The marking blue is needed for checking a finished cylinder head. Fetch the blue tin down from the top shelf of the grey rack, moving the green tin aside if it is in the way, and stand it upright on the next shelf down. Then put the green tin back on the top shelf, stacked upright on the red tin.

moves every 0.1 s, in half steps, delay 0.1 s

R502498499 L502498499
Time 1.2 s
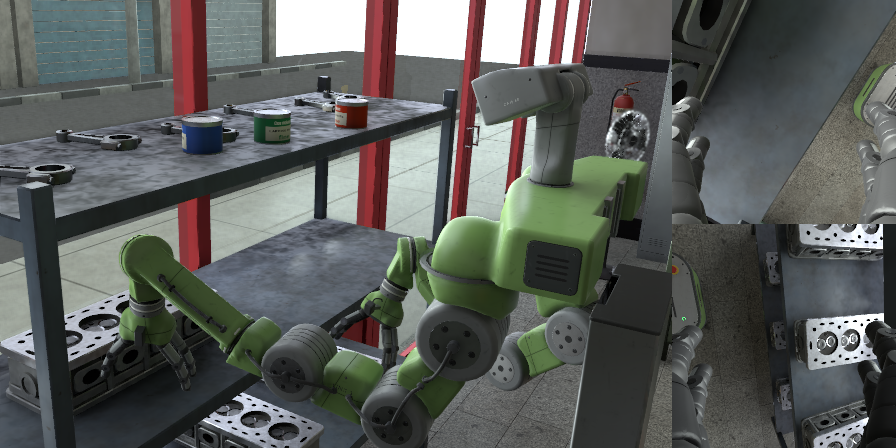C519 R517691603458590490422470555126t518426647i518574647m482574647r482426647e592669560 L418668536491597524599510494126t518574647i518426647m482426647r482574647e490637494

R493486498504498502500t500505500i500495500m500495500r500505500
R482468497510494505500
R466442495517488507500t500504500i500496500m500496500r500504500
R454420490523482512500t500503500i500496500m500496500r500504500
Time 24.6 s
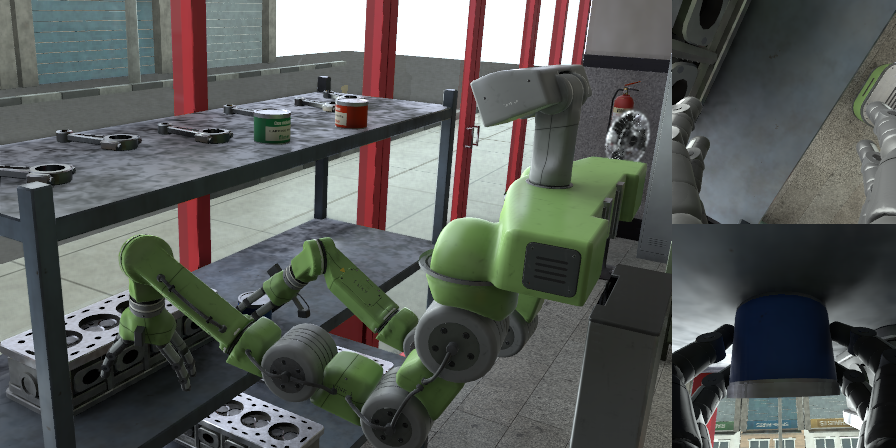C519 R455683638439570536448499415070t519456646i518542647m482542647r482456646e554672580 L418668535491597524599510494126t518574647i518426647m482426647r482574647e490637494

hold
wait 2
Rt500506500i500489499m500490499r500510499
Rt500501500i500497500m500498500r500502500
Rt500499500i500501500m500501500r500499500
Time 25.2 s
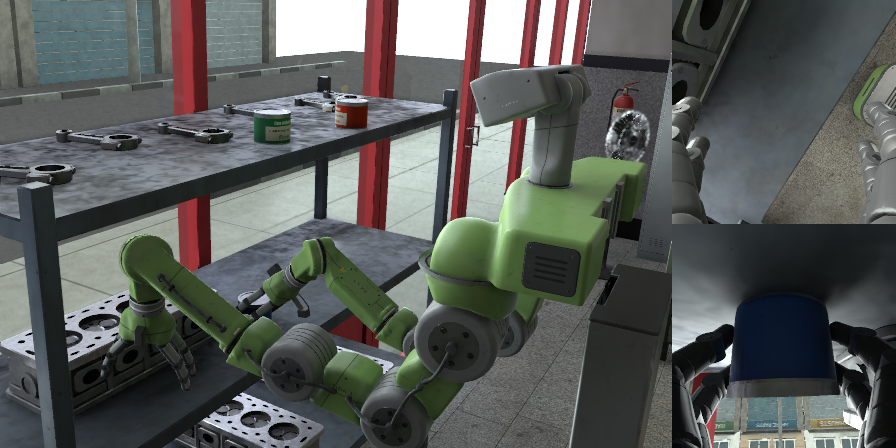C519 R455683638439570536448499415072t519455647i518543647m482543647r482455646e554672580 L418668536491597524599510494126t518574647i518426647m482426647r482574647e490637494

Rt500499500i500501500m500501500r500499500
Rt500498500i500502500m500501500r500498500
Rt500497500i500502500m500502500r500498500
Rt500496500i500506500m500506500r500496500
Rt500498500i500505500r500497500
Ri500503500m500504500
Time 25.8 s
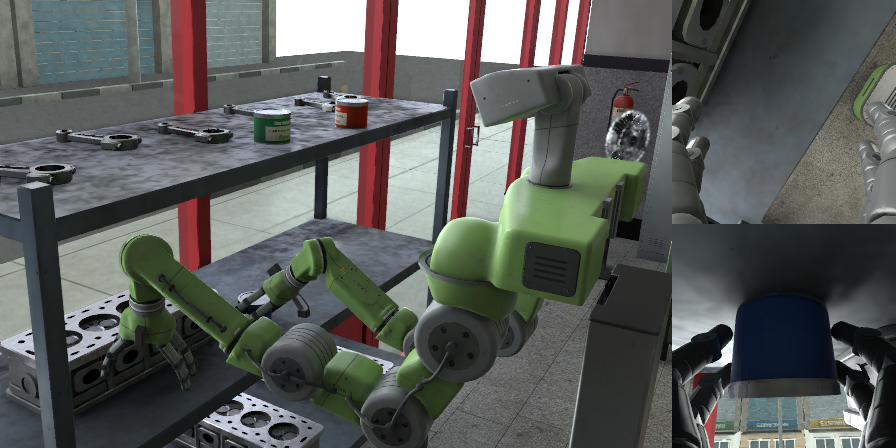C519 R455683638439570536448499415080t519451647i518547647m482547647r482452647e554672580 L418668536491597524599510494126t518574647i518426647m482426647r482574647e490637494

Rm500501500
R506496498t500497500i500503500m500503500r500496500
R516488491t500491500i500509500m500509500r500491500
R531478484t500486500i500514500m500514500r500486500
R550472470i500512500m500512500r500488500
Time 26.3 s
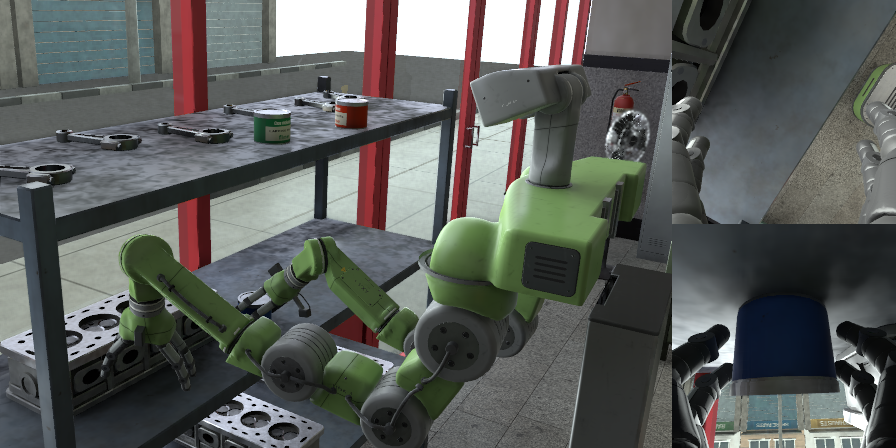C519 R456682638439570536448499415089t519447647i518552647m482552647r482448647e555672580 L418668536491597524599510494126t518574647i518426647m482426647r482574647e490637494

R567470458
R580464452t500498500
R580450455
R563426469501500504500
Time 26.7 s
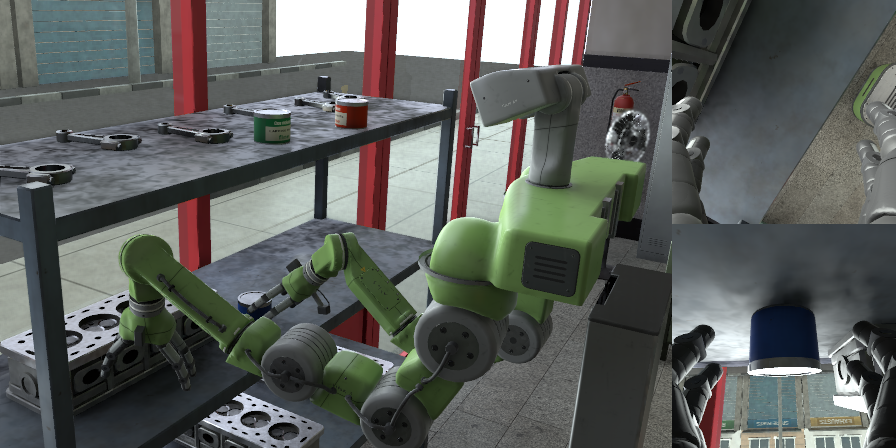C519 R468676630439570537448499415111t519436647i518563647m482564647r482436647e563675575 L418668536491597524599510494126t518574647i518426647m482426647r482574647e490637494

R545408482502500509500
R536400490502500509500
R536396493505500509500
R537394491505500509500
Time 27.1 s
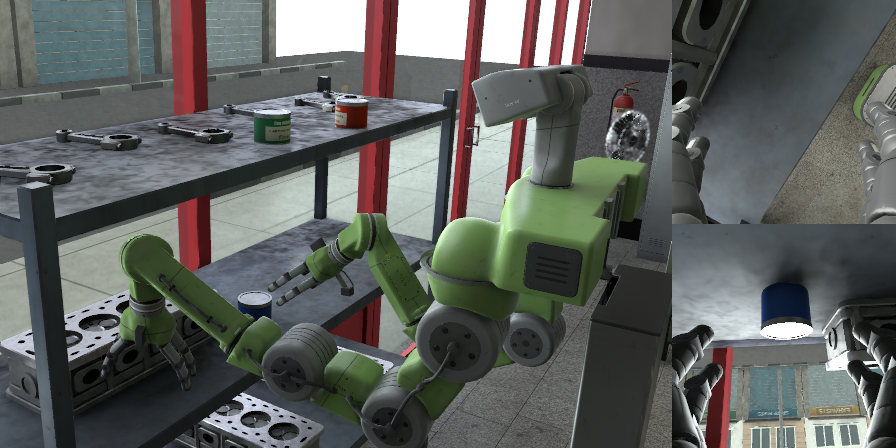C519 R479658625435566538448497415112t519436647i518564647m482564647r482436647e566673574 L418668535491597524599510494126t518574647i518426647m482426647r482574647e490637494

R539394490504500510500
R537394491504500510500
R536396493505500512500
R536396493505500512500
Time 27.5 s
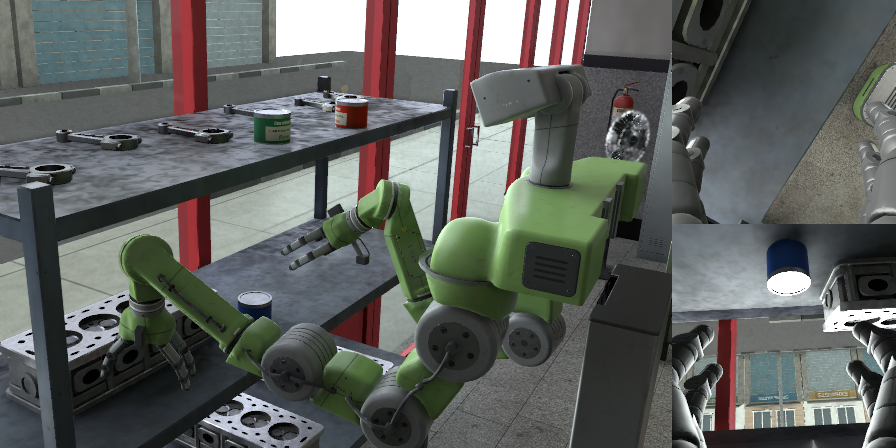C519 R487636624431560540448496415112t519436647i518564647m482564647r482436647e564665577 L418668536491597524599510494126t518574647i518426647m482426647r482574647e490637494

R534396494505500512500
R533396492505500509500
R532396494505500509500
R530394492505500509500
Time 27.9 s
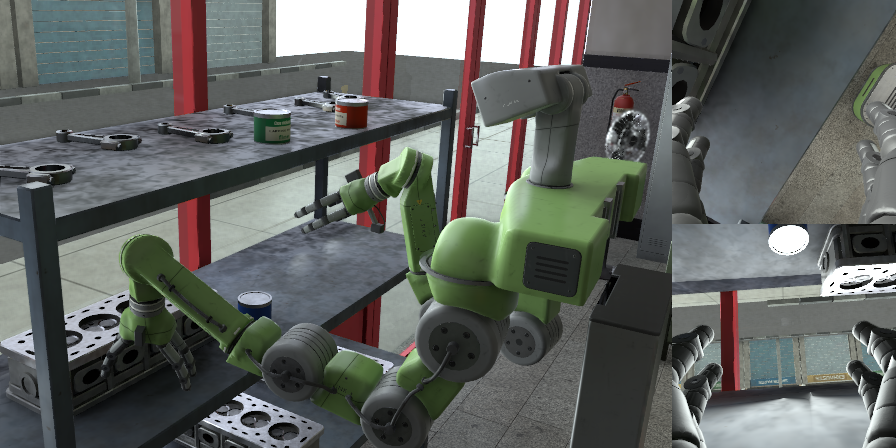C519 R493614622426553542449496414112t519436647i518564647m482564647r482436647e561654581 L418668536491597524599510494126t518574647i518426647m482426647r482574647e490637494

R526392493505500509500
R519392497504502507500
R508392501
R492394507
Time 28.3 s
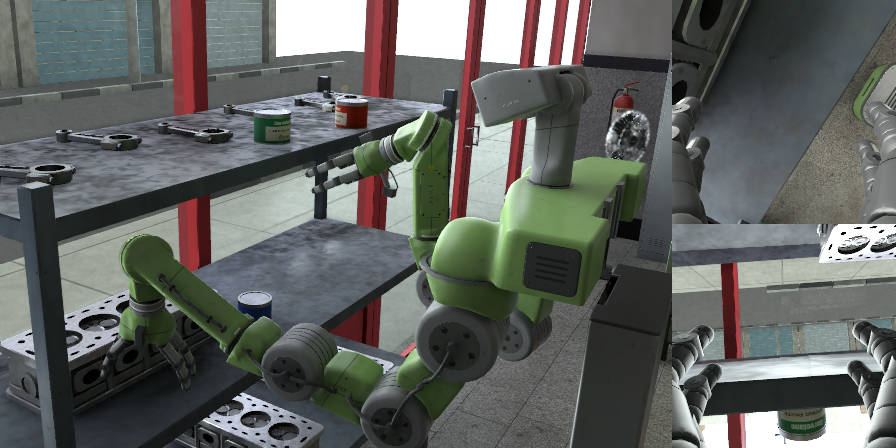C519 R498592622423547543448495414112t519436647i518564647m482564647r482436647e559637585 L418668536491597524599510494126t518574647i518426647m482426647r482574647e490637494

R477398510500500497500
R464408513498500491500
R455420512497500487500
R447434512494500484500
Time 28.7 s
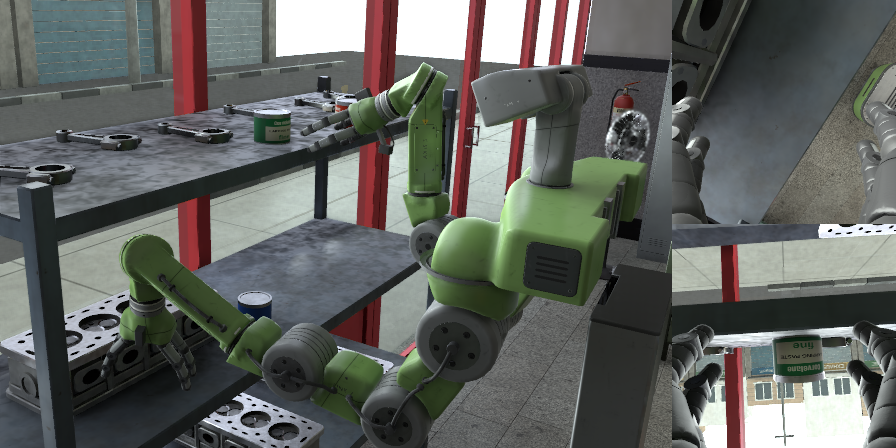C519 R494571624425550543448496415112t519436647i518564647m482564647r482436647e554615587 L418668536491597524599511494126t518574647i518426647m482426647r482574647e490637494

R444446512491500481500
R448458511493500482500
R457470508494500484500
R467482505495500488500
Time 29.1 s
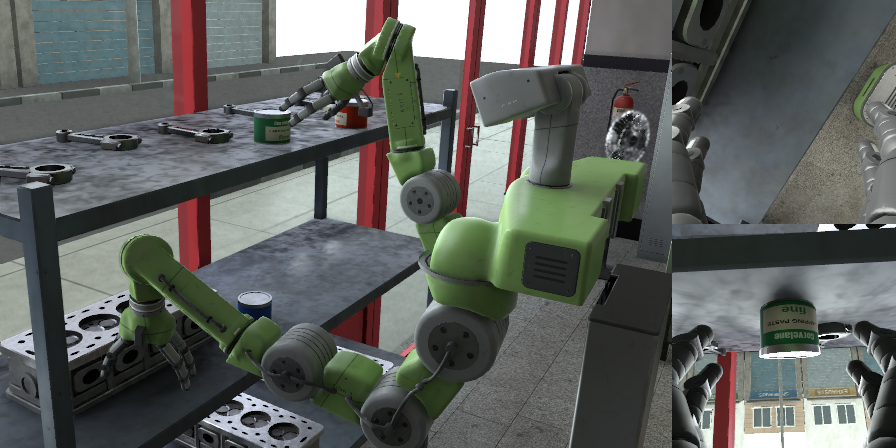C519 R483560627433563540448498415112t519436647i518564647m482564647r482436647e548592587 L418668536491597524599510494126t518574647i518426647m482426647r482574647e490637494

R481488503498500491500
R493496501
R500498500500500500500
hold
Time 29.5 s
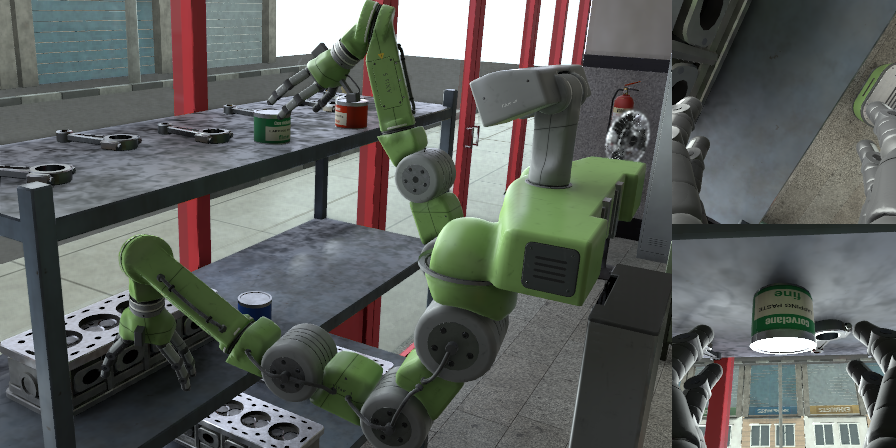C519 R478557627438568538448500415112t519436647i518564647m482564647r482436647e545583586 L418668536491597524599510494126t518574647i518426647m482426647r482574647e490637494

hold
hold
hold
R502502499
hold
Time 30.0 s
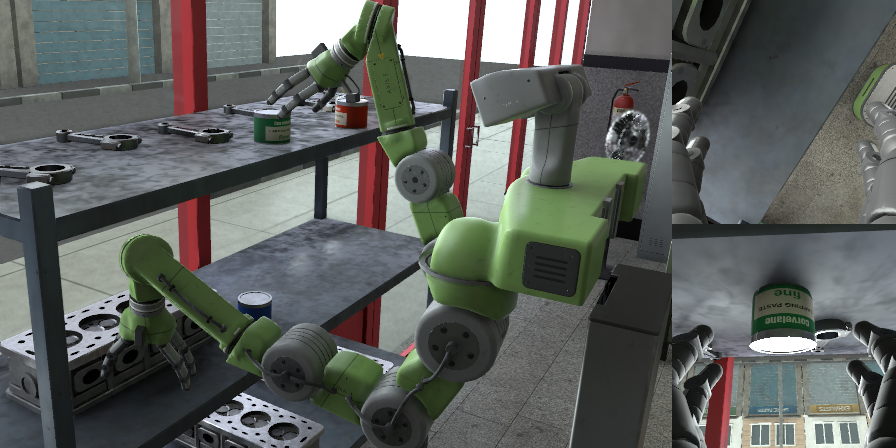C519 R477557628438568538448500415112t519436647i518564647m482564647r482436647e545584587 L418668536491597524599510494126t518574647i518426647m482426647r482574647e490637494

R503500497
hold
hold
R494508505t500503500r500501500
R484520512t500506500i500496500m500496500r500505500
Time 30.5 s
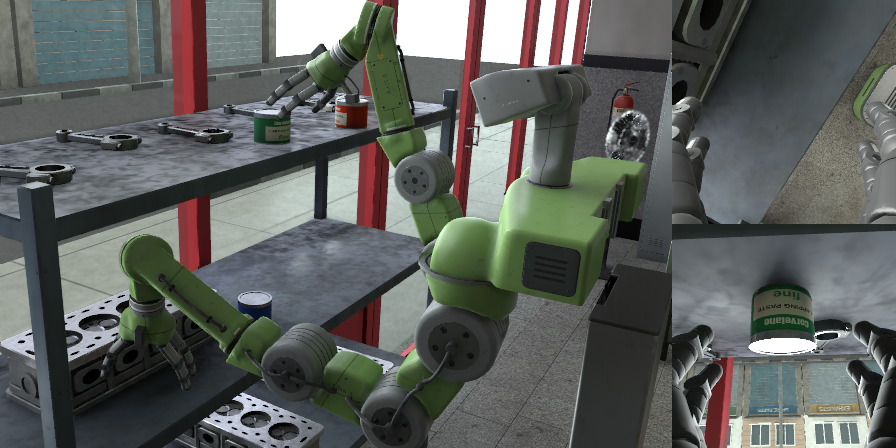C519 R477557627437568538448500415111t519436647i518564647m482564647r482436647e545584587 L418668536491597524599510494126t518574647i518426647m482426647r482574647e490637494

R470532521499502498500t500505500
R463540527t500503500r500505500e475522514
R461542528499502498500t500502500i500496500m500496500r500505500
R467538523m500496500r500505500
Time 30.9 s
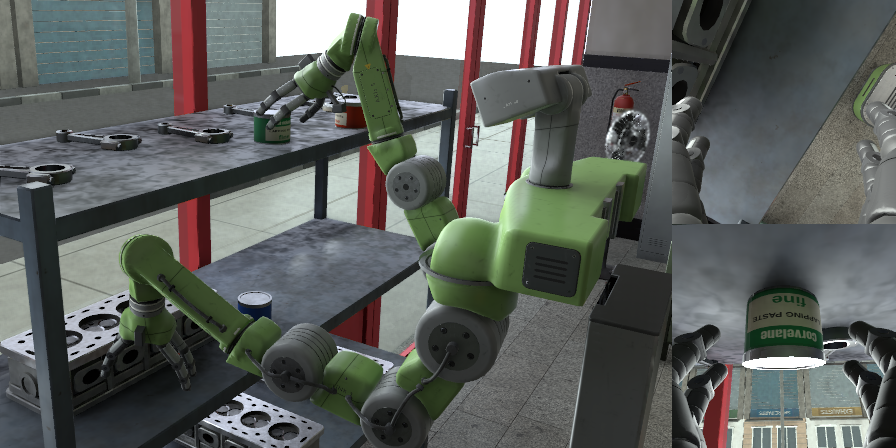C519 R470565632439569538447499415102t519441647i518560647m482560647r482441647e541588589 L418668536491597524599510494126t518574647i518426647m482426647r482574647e490637494

R475528517t500502500i500496500m500496500r500505500
R485520510t500502500i500496500m500496500
R495510504t500503500i500496500m500496500
Rt500503500
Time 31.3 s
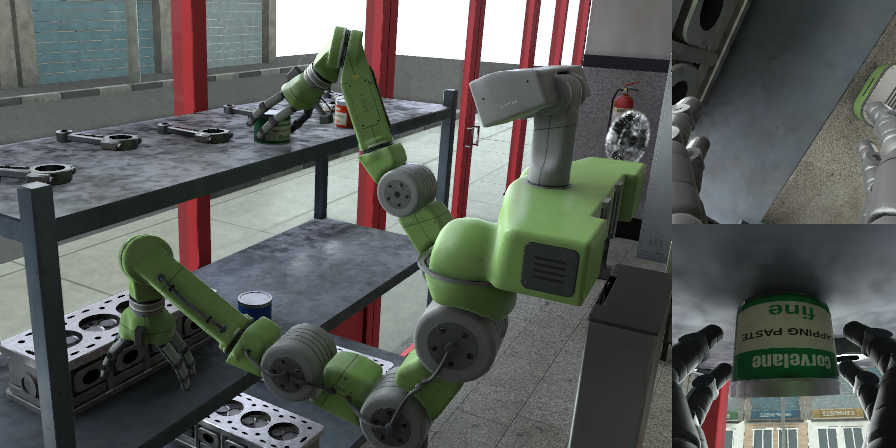C519 R464571636439570538447499416095t519444647i518555647m482555647r482446647e538592591 L418668536491597524599510494126t518574647i518426647m482426647r482574647e490637494

Rt500501500i500497500m500497500r500505500
Rt500505500i500491500m500491500r500512500
Rt500503500i500496500m500496500r500504500
R502498499t500504500i500496500m500496500r500505500
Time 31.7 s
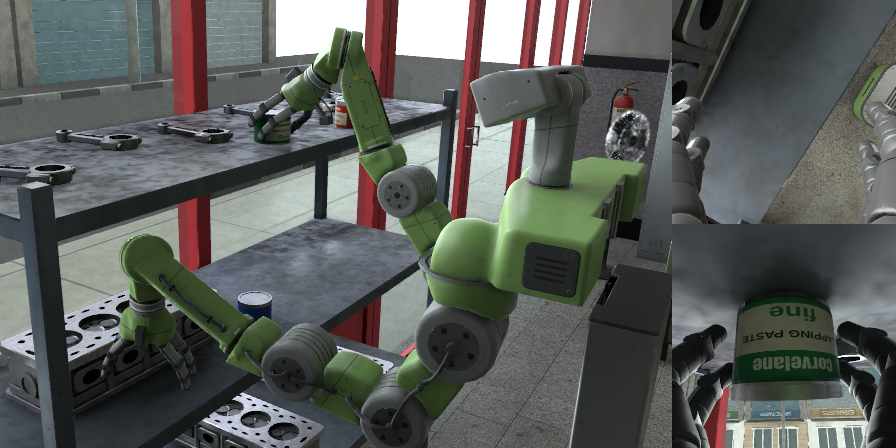C519 R465571636439569538446499416085t519448647i518549647m482549647r482454647e538593591 L418668536491597524599510494126t518574647i518426647m482426647r482574647e490637494

Rt500503500i500496500m500496500r500505500
Rt500503500r500505500
Rt500504500i500496500m500495500r500505500
Rt500504500i500501500m500495500r500499500
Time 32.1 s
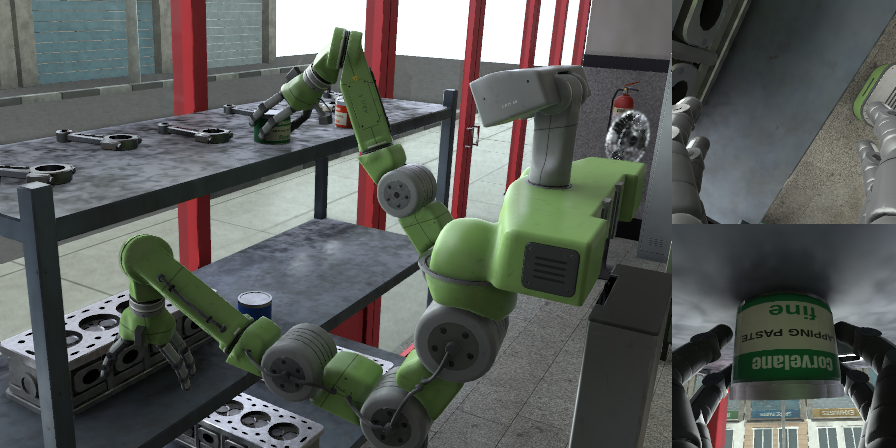C519 R464571636439569538446499416078t519452647i518546647m482545647r482456647e537593591 L418668536491597524599510494126t518574647i518426647m482426647r482574647e490637494

Rt500504500i500501500
Rt500499500m500501500
Rt500505500i500491499m500492499r500509499
Rt500510499i500483498m500484498r500517498
R504500499t500515499i500477498m500477497r500523497
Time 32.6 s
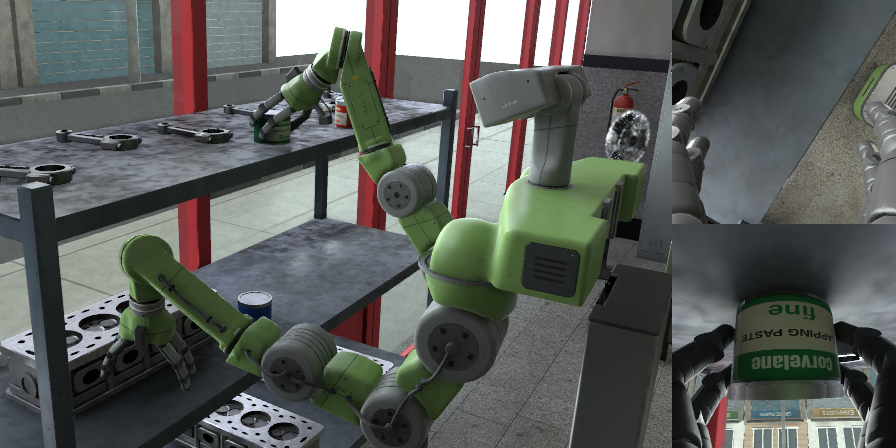C519 R464571636439569538446499416074t519455647i518545647m482543647r482457646e537593591 L418668536491597524599510494126t518574647i518426647m482426647r482574647e490637494

R504498499i500479498m500479497
R504490499
R504480499
R506468498
R505466496
